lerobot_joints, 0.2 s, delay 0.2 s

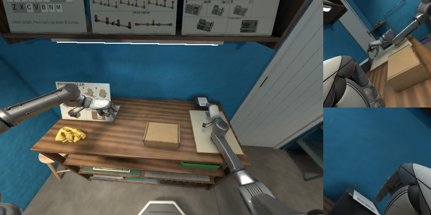R joints 14 23 -9 75 -61 -10 87, 756 -351 908, 74 -5 -67, 67 -4 75, 28, tips 14 20 134, 16 81 136, 7 47 80, -11 43 72. L joints 44 73 -48 95 134 -55 -72, 595 309 992, 6 -34 -94, -15 93 -34, 0, tips 22 -47 87, 19 -51 134, 7 -47 81, -11 -43 72. Torso joints 801. Base. Head 1 43. Camera 138 2 1505, 73 1 -69, 1 -100 0
{"right_j1.pos": 13.8, "right_j2.pos": 22.5, "right_j3.pos": -9.4, "right_j4.pos": 75.3, "right_j5.pos": -61.5, "right_j6.pos": -10.4, "right_j7.pos": 86.7, "right_grip.pos": 27, "right_thumb_x.pos": 13.6, "right_thumb_y.pos": 20.1, "right_thumb_z.pos": 134.1, "right_index_x.pos": 16.2, "right_index_y.pos": 81.2, "right_index_z.pos": 135.7, "right_middle_x.pos": 6.7, "right_middle_y.pos": 47.0, "right_middle_z.pos": 80.3, "right_ring_x.pos": -11.0, "right_ring_y.pos": 43.5, "right_ring_z.pos": 71.7, "left_j1.pos": 43.6, "left_j2.pos": 73.0, "left_j3.pos": -47.9, "left_j4.pos": 94.8, "left_j5.pos": 134.3, "left_j6.pos": -55.4, "left_j7.pos": -72.2, "left_grip.pos": 0, "left_thumb_x.pos": 22.4, "left_thumb_y.pos": -47.3, "left_thumb_z.pos": 86.9, "left_index_x.pos": 18.7, "left_index_y.pos": -50.6, "left_index_z.pos": 134.1, "left_middle_x.pos": 7.1, "left_middle_y.pos": -47.2, "left_middle_z.pos": 80.7, "left_ring_x.pos": -11.1, "left_ring_y.pos": -43.2, "left_ring_z.pos": 71.7, "t1.pos": 801.4, "forward.pos": 0.0, "left.pos": 0.0, "turn_left.pos": 0.0, "pan.pos": 0.6, "tilt.pos": 43.1}

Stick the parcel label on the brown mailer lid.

{"right_j1.pos": 18.3, "right_j2.pos": 22.4, "right_j3.pos": -9.9, "right_j4.pos": 69.1, "right_j5.pos": -59.9, "right_j6.pos": -9.7, "right_j7.pos": 86.1, "right_grip.pos": 23, "right_thumb_x.pos": 14.1, "right_thumb_y.pos": 24.8, "right_thumb_z.pos": 133.6, "right_index_x.pos": 16.7, "right_index_y.pos": 76.9, "right_index_z.pos": 135.2, "right_middle_x.pos": 6.7, "right_middle_y.pos": 46.7, "right_middle_z.pos": 80.4, "right_ring_x.pos": -10.5, "right_ring_y.pos": 43.3, "right_ring_z.pos": 71.7, "left_j1.pos": 43.6, "left_j2.pos": 72.9, "left_j3.pos": -47.9, "left_j4.pos": 94.7, "left_j5.pos": 134.3, "left_j6.pos": -55.5, "left_j7.pos": -72.2, "left_grip.pos": 0, "left_thumb_x.pos": 22.9, "left_thumb_y.pos": -47.3, "left_thumb_z.pos": 87.0, "left_index_x.pos": 18.4, "left_index_y.pos": -51.7, "left_index_z.pos": 134.8, "left_middle_x.pos": 7.1, "left_middle_y.pos": -47.2, "left_middle_z.pos": 80.6, "left_ring_x.pos": -10.9, "left_ring_y.pos": -43.4, "left_ring_z.pos": 72.1, "t1.pos": 801.4, "forward.pos": 0.1, "left.pos": 0.0, "turn_left.pos": 0.0, "pan.pos": 0.5, "tilt.pos": 43.2}
